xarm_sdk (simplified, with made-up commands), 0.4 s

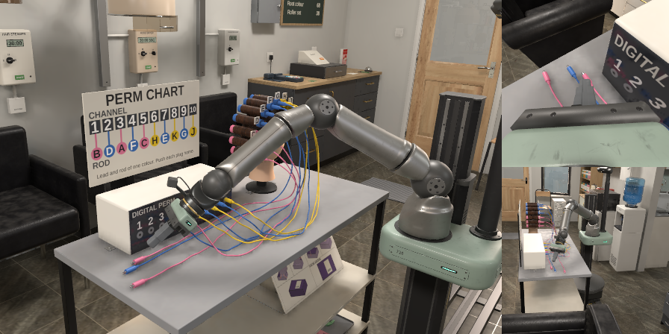R 675 -479 856, 66 -38 -65, -49 -87 0, 0. Base. Camera 1343 374 1429, -74 -59 -32, -64 77 4
arm.set_servo_cartesian([675.2, -479.3, 855.9, 179.7, -49.8, -29.4])
arm.set_gripper_position(0)
base.move(0.0, 0.0, 0.0)

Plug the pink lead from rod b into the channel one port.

arm.set_servo_cartesian([730.4, -500.0, 839.5, 180.4, -49.8, -29.0])
base.move(0.1, -0.1, 0.0)
